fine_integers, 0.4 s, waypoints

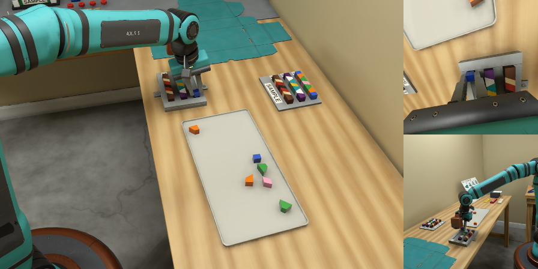R 714 127 43, 16 -7 -98, -90 39 -18, 18. Camera 215 -580 758, 41 55 -73, 80 -60 0
71404,12707,4322,-16709,25349,-2239,1801

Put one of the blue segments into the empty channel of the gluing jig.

71472,12658,3704,-17063,25876,-968,1310
